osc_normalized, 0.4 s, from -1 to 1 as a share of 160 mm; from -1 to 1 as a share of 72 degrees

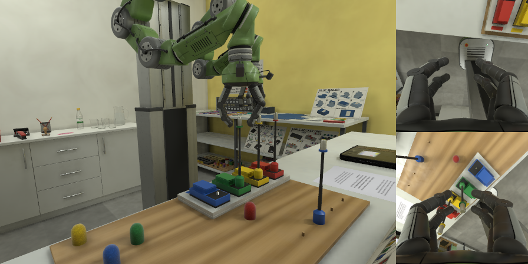R 391 -168 983, 0 0 -100, -82 -57 0, 35, tips 19 -26 146, 18 25 146, -18 26 147, -18 -26 147. L 221 180 993, 0 0 -100, -4 -100 0, 49, tips 18 33 147, 18 -32 147, -18 -32 147, -18 32 147. Base. Camera 727 -676 1057, -68 71 -17, 72 69 -3

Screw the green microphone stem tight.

[0.068, 0.069, -0.013, 0.025, 0.063, 0.671, 0.43, 0.000, 0.000, 0.000, 0.000, 0.000, 0.000, 0.000, 0.000, 0.000, 0.000, 0.000, 0.000, 0.000, 0.000, 0.000, 0.000, 0.000, 0.000, 0.21, 0.000, 0.000, 0.000, 0.000, 0.000, 0.000, 0.000, 0.000, 0.000, 0.000, 0.000, 0.000, 0.000, 0.000, 0.000]
